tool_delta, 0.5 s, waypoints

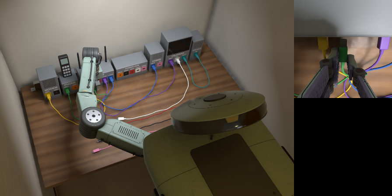R -196 1266 1024, -1 100 3, 92 0 39, 14. Base. Camera 2123, 4 79 61, 100 -6 0

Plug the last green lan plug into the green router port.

R518500501501501498486 B500500500
